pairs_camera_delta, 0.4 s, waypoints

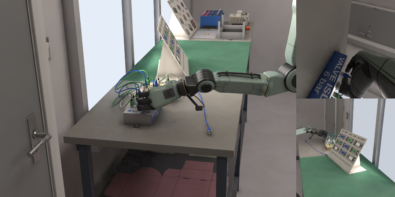R -20 20 1673, -65 12 75, -70 30 -65, 8, tips 22 37 129, 24 76 131, 8 53 89, -13 49 79. Base. Camera 673, -4 -94 -35

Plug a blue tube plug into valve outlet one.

position x=+31 y=-23 z=-37 rotation rx=-1.9 ry=+1.6 rz=-1.4 grip=+1 thumb thumb_x=+0 thumb_y=+0 thumb_z=+0 index index_x=+0 index_y=+1 index_z=+0 middle middle_x=+0 middle_y=+1 middle_z=+0 ring ring_x=+0 ring_y=+0 ring_z=+0 | base forward=+0 left=+0 turn_left=+0.0
